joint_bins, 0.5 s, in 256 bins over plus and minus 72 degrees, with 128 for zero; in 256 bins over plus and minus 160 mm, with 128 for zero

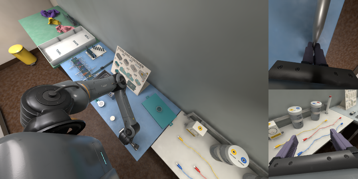R joints -54 8 -19 137 49 -7 165, 276 -325 280, 81 -48 -35, -43 -88 21, 94. L joints 47 23 -118 107 -54 -49 -94, 156 90 39, -1 -1 -100, -99 -15 1, 9. Torso joints 675. Base. Head 57 64. Camera 194 52 927, 24 37 -90, 84 -55 0

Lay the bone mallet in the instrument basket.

128 128 128 128 128 128 128 255 131 160 144 162 106 125 188 1 128 128 128 128 128 128
